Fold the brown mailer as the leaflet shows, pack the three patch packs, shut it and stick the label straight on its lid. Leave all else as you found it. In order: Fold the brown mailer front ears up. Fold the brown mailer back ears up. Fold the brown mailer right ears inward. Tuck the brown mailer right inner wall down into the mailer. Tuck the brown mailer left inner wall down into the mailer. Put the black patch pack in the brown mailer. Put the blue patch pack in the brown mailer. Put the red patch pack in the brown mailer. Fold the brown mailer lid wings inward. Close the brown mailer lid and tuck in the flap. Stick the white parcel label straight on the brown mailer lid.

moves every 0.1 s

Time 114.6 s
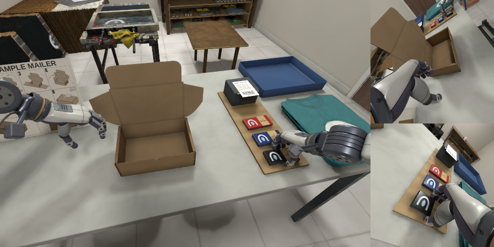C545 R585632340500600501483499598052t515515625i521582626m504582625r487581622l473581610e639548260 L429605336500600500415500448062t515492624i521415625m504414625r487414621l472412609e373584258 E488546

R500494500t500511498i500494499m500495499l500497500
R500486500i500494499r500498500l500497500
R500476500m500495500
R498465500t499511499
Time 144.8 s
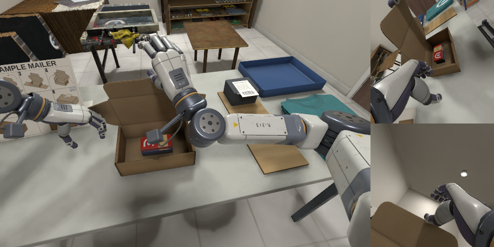C545 R478554355444520581488402516051t515520624i521585626m504586625r487586621l473588609e591580320 L429604336500600500415500448062t515492624i521415625m504414625r487414621l472412609e373584258 E488546

R502524479t501482499
R501529484t500478500
R500534488t500475500
R500535494499500500500t501475499e504516491
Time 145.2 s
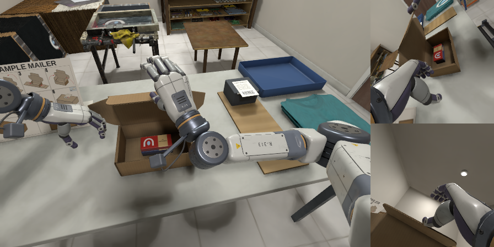C545 R480564347444521580488402517065t516505625i521585626m504586625r487586621l473588609e592587316 L429604336500600500415500448062t515492624i521415625m504414625r487414621l472412609e373584258 E488546

R501531498495499497500t500484498
R503527502492499494500
R503518502493500495500t498494498
Rt497496499
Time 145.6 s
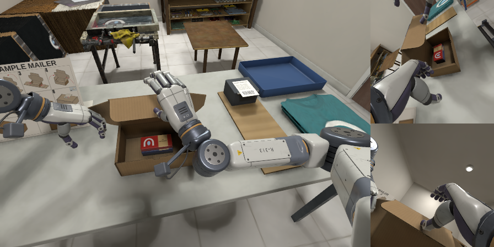C545 R480573347445530578483405524070t518501624i521585626m504586625r487586621l473588609e594588315 L429604336500600500415500448062t515492624i521415625m504414625r487414621l472412609e373584258 E488546

Rt496497499
Rt496498499
Rt497498499
Rt498497500
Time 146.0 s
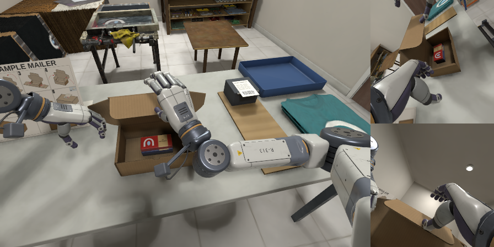C545 R480573347445530578483405525066t515504623i521585626m504586625r487586621l473588609e594588314 L429604336500600500415500448062t515492624i521415625m504414625r487414621l472412609e373584258 E488546

R501499502499500499500t500507502i500496500m500498500 L500499501501499499500
R503495502499501499500t500512502i500494500m500497500r500501500l500501500 L499498502502497499500t500501500i500499500m500499500r500499500
R505489503498502499500t500501501i500502500m500501500 L498496502503495498500
R507484503498502498500t499494500i500505500m500503500l500500501 L497494503504493498500t500502500i500499500m500499500r500499500l500499500
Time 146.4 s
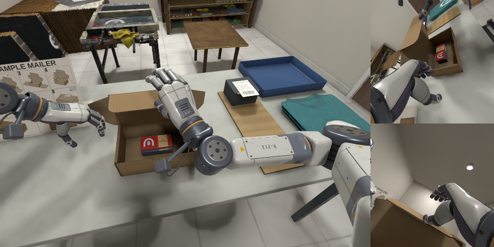C545 R482570348447533578482405527055t516514625i521583626m504585625r487587621l473589609e595587315 L429603337502600503417504444063t515492624i521414625m504414625r487413621l472412609e373584256 E488546

R510477504497502498500t499489499r500501500l500501500e506479506 L496492504506490496500i500499500
R513472504496503497500t499490499i500503500m500503500r500502500 L495490506508488495500t500502500i500498500m500498500r500498500l501499500
R517468506495505497500t499491499i500502500l500502500 L494489506510486495500l500499500
R520468508494505496500t499492499i500503500m500503500r500503500l500502499 L494488507510485495500t500502500i500498500r500498500l500498500
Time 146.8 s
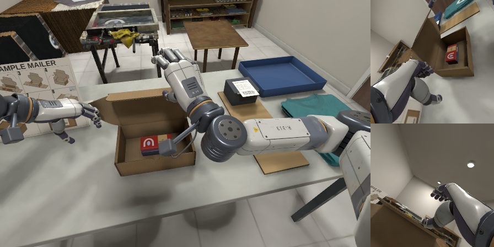C545 R488559350452539578480408534070t515503624i521588626m504588625r487589621l473591609e597578317 L427599340507599515429515431067t515494624i521412625m504412625r487412621l472410609e370584251 E488546

R527476512493506496500 L494488506510484495500
R533488516492507496500t500499500i500502500m500503500r500502500l499503499e525474491 L495488507510484494500t500502500i500498500m500498500r500498500
R537499519492507496500t500503501 L495489507510485494500i500499500l500498499
R538503521492507497500t501502501i500502500m500502500r500502500l499505498 L495488507510485494500t500502500i500498500m500498500r500498500l500497499
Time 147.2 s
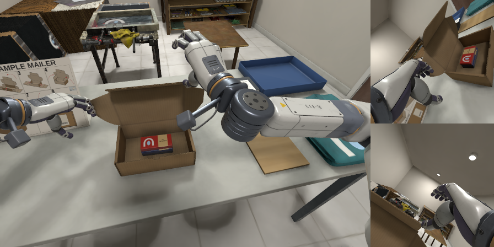C545 R501555356462550577478414545075t514501624i521590626m504591625r487591621l473592608e606568314 L425594343510595530447531421070t515496624i521411625m504410625r487410621l473411609e368584244 E488546

R538506522492507497500 L495488507510484495500i500499500
R537508522492507496500i500502500m500502500r500502500 L495488507510484495500t500502500i500498500m500498500r500499500l500496499
R535511522492507496500e521489481 L495489507510485495500i500499500r500499500l500498499
R532514524492507497500t500499500i500502500r500501500l499504499e516490484 L495489507510485494500t500502500i500498500r500498500l500498499
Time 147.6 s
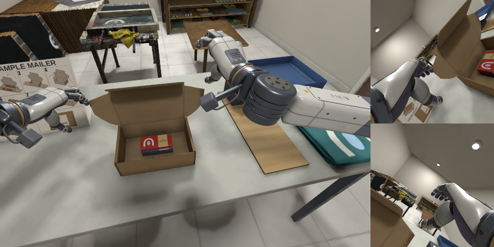C545 R516559365472560574479420557076t515501625i521592626m504593625r487593621l473591609e616564305 L422589347508589545467545417074t515498624i521409625m504409625r487409621l473409608e368586240 E488546

R524520525493506497500 L496489507510485494500i500499500
R515526526493505497500 L496489508510485495500i500498500m500498500r500498500l499496499
R506532527493504497500 L495489510510484495500i500499500
R500533526494504498500 L496490512510484495500t500501500i500499500
